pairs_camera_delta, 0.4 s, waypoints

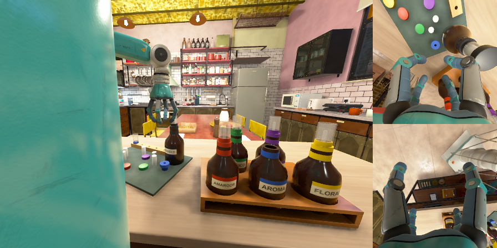R 350 37 -226, 0 98 20, -51 -17 84, 126, tips 0 -73 123, 72 0 123, 0 72 123, -72 0 123. L -89 -17 468, 0 98 20, 10 -20 97, 49, tips 0 32 123, 31 0 123, 0 -31 123, -31 0 123. Base. Head 59 12. Camera 295, 0 -98 -20

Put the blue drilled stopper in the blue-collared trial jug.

R: position x=+0 y=+0 z=+0 thumb thumb_x=+0 thumb_y=+0 thumb_z=+0 index index_x=+0 index_y=+0 index_z=+0 middle middle_x=+0 middle_y=+0 middle_z=+0 ring ring_x=+0 ring_y=+0 ring_z=+0 | L: position x=+0 y=+162 z=+34 rotation rx=+0.0 ry=-23.9 rz=-5.1 grip=-1 index index_x=+0 index_y=+0 index_z=+0 middle middle_x=+0 middle_y=+0 middle_z=+0 ring ring_x=+0 ring_y=+0 ring_z=+0 | base forward=+0 left=+0 turn_left=+0.0
